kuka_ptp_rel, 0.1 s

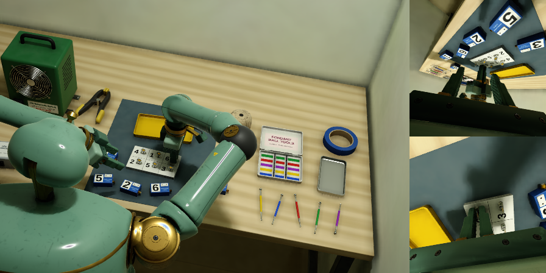R joints -52 144 52 89 132 -79 -15, 588 -240 24, 0 0 -100, -99 15 0, 8. L joints 124 21 -102 121 -125 51 -142, 466 -84 129, 30 -61 -73, 89 45 0, 52. Torso joints 179. Camera -572 -311 1310, 70 -1 -71, 7 -99 9

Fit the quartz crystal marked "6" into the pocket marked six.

R: PTP_REL {A1 -0.03, A2 -0.01, A3 -0.01, A4 -0.06, A5 -0.04, A6 0.01, A7 -0.06}
R: GRIP(23.9)
L: PTP_REL {A1 -0.02, A2 -0.02, A3 -0.01, A4 -0.06, A5 0.04, A6 -0.02, A7 -0.04}
